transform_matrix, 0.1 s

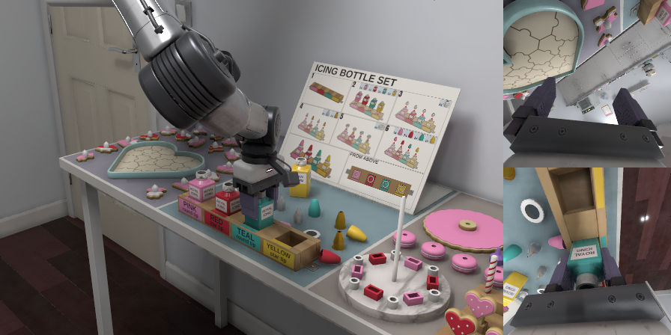R 318 -196 77, 1 -1 -100, -66 -75 0, 43. L 113 179 140, -50 -59 -64, 19 -79 59, 94. Base. Camera 363 -1196 570, -6 92 -38, 100 6 0
right matrix: 0.748 -0.664 0.009 0.318 -0.664 -0.748 -0.005 -0.196 0.010 -0.002 -1.000 0.077; gripper: 0.043
left matrix: 0.847 0.185 -0.498 0.113 -0.174 -0.789 -0.589 0.179 -0.502 0.586 -0.636 0.140; gripper: 0.094
base: 0.000 0.000 0.000

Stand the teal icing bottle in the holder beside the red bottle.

right matrix: 0.749 -0.663 0.010 0.318 -0.663 -0.749 -0.005 -0.196 0.011 -0.003 -1.000 0.063; gripper: 0.039
left matrix: 0.848 0.185 -0.497 0.113 -0.174 -0.789 -0.590 0.179 -0.501 0.586 -0.636 0.140
